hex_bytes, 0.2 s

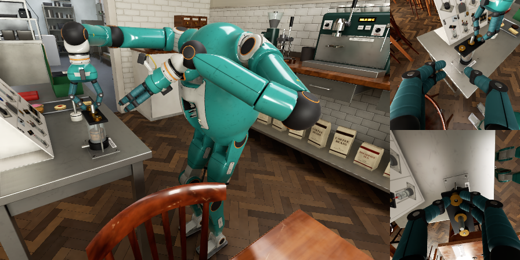R -371 272 751, 0 100 0, 90 0 43, 16, tips 0 -17 145, 12 17 146, -12 16 146. L -188 213 628, -79 60 11, 12 -1 99, 34, tips 0 26 146, 12 -25 147, -12 -25 147. Base. Camera 1268, 1 43 90, 100 -3 0

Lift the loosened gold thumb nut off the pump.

80280B7FD7FD805244FE6800800800800800800800800800800800800800800800BA8800800800800800800800800800800800800
